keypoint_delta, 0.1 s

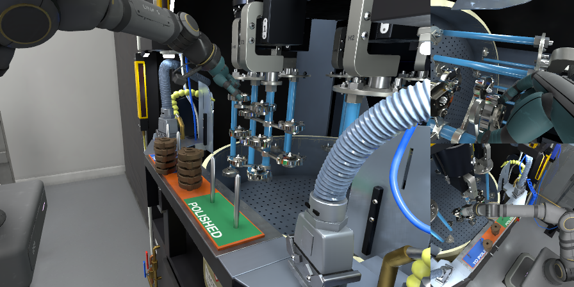R 65 85 719, 70 70 -10, 15 0 99, 31, tips 14 9 105, 14 68 105, 5 37 58. Base. Camera 1163, 0 29 96, 100 -1 0

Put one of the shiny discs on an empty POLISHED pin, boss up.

R482483503503499514499499485t501521497i501480497m500500498 B500500500
